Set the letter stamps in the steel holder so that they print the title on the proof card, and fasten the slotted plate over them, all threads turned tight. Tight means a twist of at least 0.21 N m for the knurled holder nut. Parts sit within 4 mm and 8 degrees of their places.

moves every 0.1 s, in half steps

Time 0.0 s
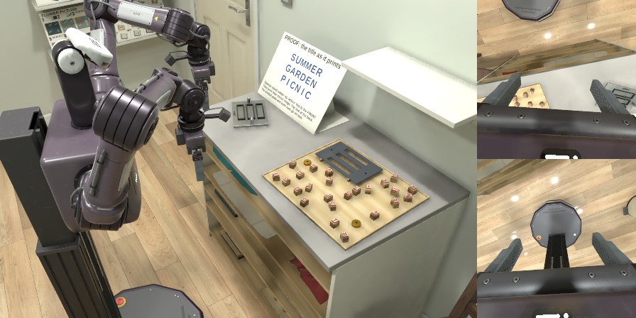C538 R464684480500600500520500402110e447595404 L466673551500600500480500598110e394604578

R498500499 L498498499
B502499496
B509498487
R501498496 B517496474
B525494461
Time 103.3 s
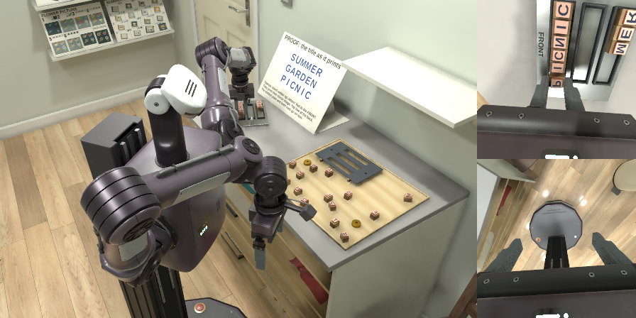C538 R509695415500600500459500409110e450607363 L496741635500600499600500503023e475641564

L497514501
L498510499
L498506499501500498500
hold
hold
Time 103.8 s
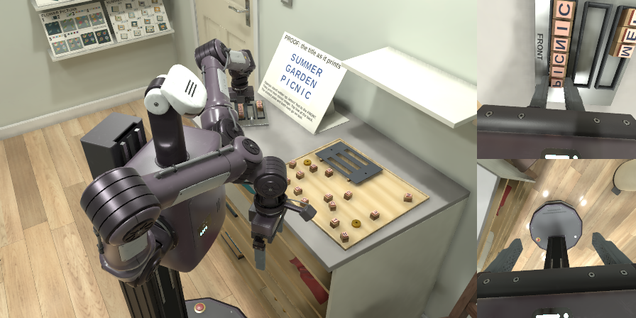C538 R509695415500600500459500409110e450607363 L496744636501600500600499504023e475642565

L498502499500500500510
L498502499500500500507
hold
hold
hold
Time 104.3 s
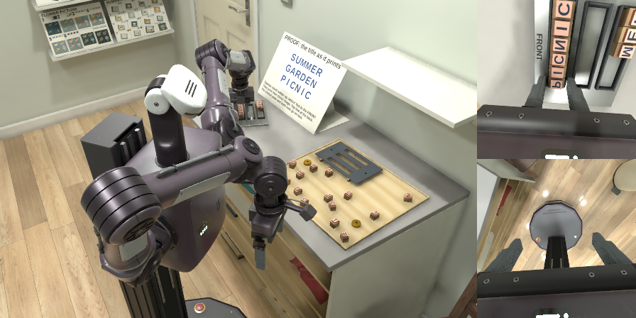C538 R510695415500600500459500409110e450607363 L496744636501600500600499503030e475643565

hold
L497490498
L497480498
L498468499
L498454499
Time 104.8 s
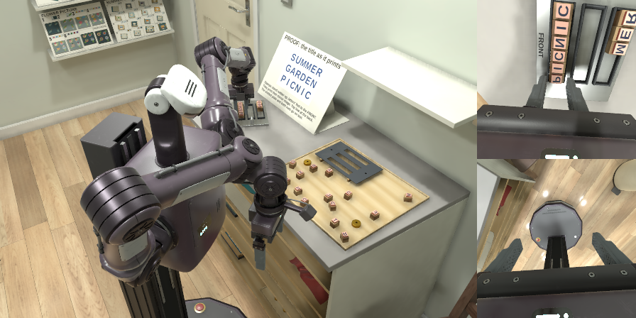C538 R509695415500600500459500409110e450607363 L496739635501600500600499503030e475641564

L498456499
L498472499
L498488499
L497496501
hold
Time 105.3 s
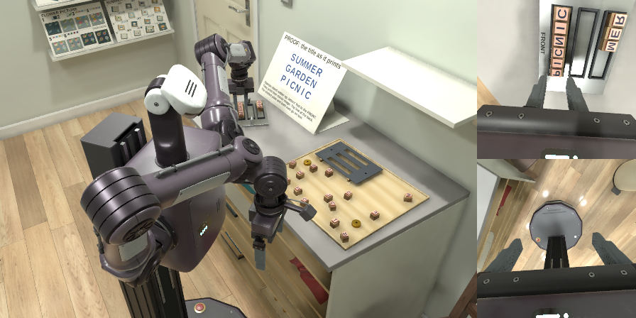C538 R509695415500600500459500409110e450607363 L496734636501600500600499503030e475637562

L497498498
hold
B498500496
L498498499 B492501484
B485502467
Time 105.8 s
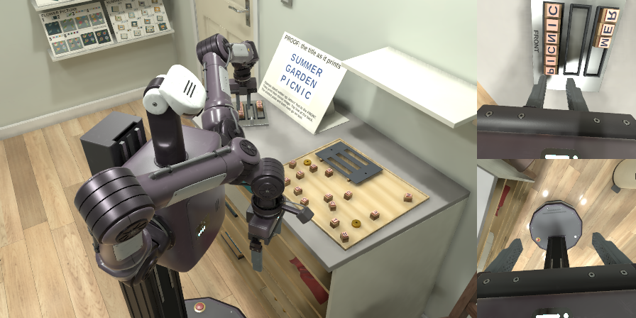C538 R507696413499600500456500410110e447607363 L501734635501600500600499500030e476637562

B478502452
B473503442
B470504437
B470504436
B472503440
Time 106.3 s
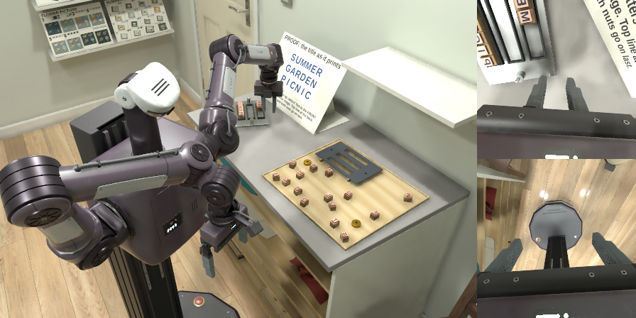C538 R482695409500600500436500423110e415607373 L527734626501600500597499477030e487637561

B476503448
B482502461
B490501477
hold
hold
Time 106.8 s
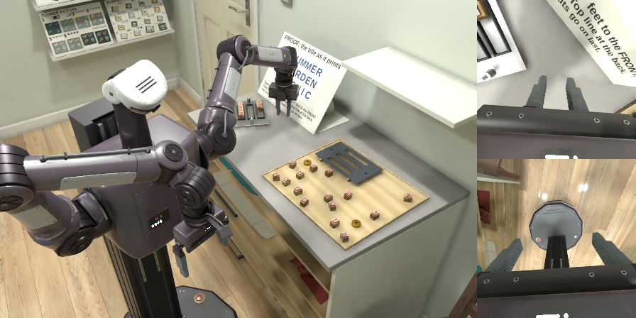C538 R472695409500600500429500430110e398607381 L539734620501600500594499467030e493637559

hold
hold
hold
L502500487500508500500
L509502468500520500500
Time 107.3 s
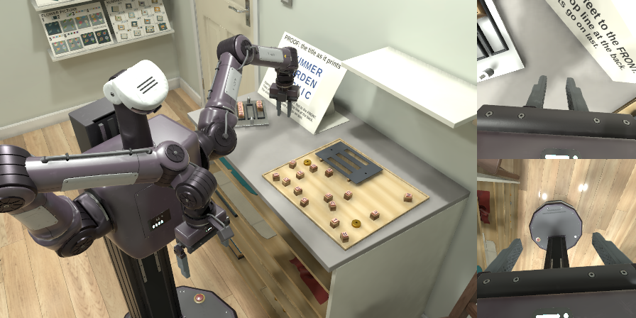C538 R472695409500600500429500430110e399607381 L540734617501600500593499463030e493637558

L527502441500538500500
L542502418500554500500
L553502401500568500500
L561502389500576500500
L566502385500580500500
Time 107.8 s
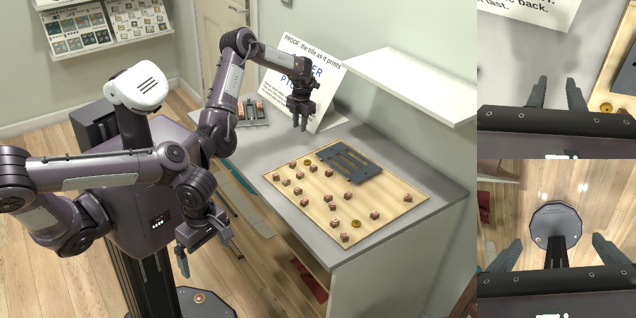C538 R472695409500600500429500430110e399607381 L554735592500600500555500416030e496628552

L566502385498580499500
L565502387498580499500
L565502387498580499500
L568502386498578499500
L572502391500578500500
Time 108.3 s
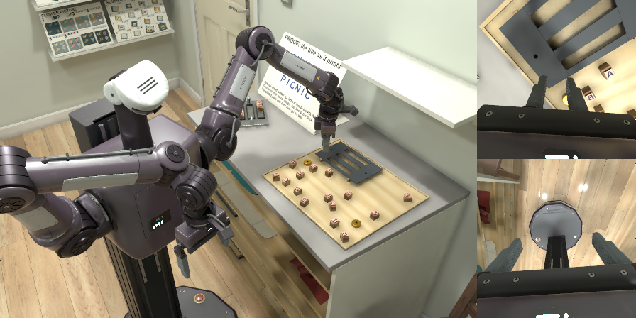C538 R472695409500600500429500430110e399607381 L573736560500600500480500402030e507623541

L580502397500580500500
L585502403498580499500
L589502405499580497500
L592500407501578498500
L594500409500578500500
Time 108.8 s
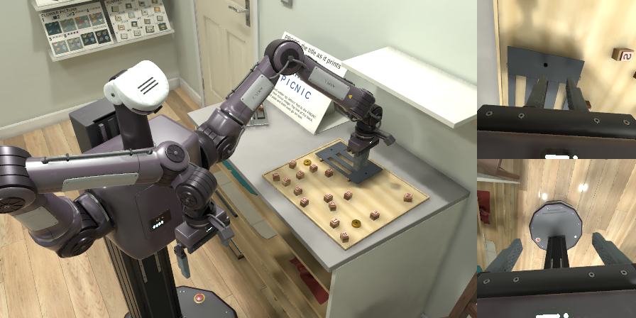C538 R472695409500600500429500430110e398607381 L599737532500600500417500444030e526627525

L592502407498580499500
L591502409499580497500
L590500411499578497500
L581500421498568499500
L567500439498556499500
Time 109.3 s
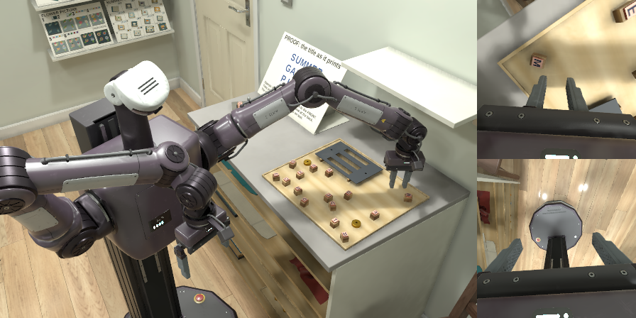C538 R472695408500600500429500430110e398607381 L621739510499600500400499508030e542640505

L547498461499538497500
L528496480499520497500
L510494492499508497500
hold
hold
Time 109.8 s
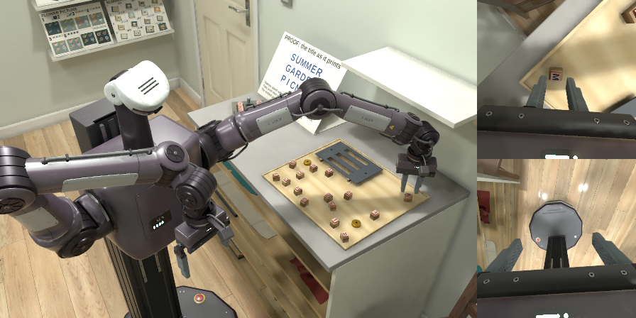C538 R472695409500600500429500430110e398607381 L629739504500600499404500527030e546646500

hold
L499504502
L501512503503498499500
L499518502
L498518499
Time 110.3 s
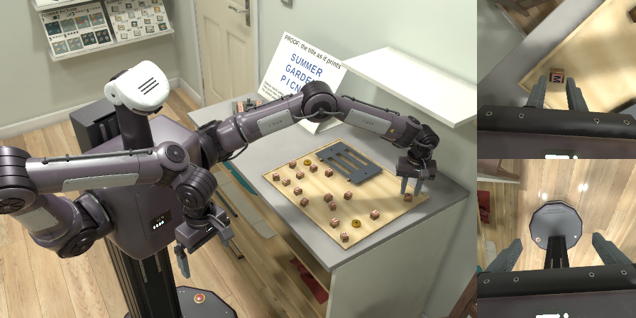C538 R472695409500600500429500430110e398607381 L629742504500600501404500526030e546648500

L496516499
L496512499
hold
L497500501
L497498501500500500487
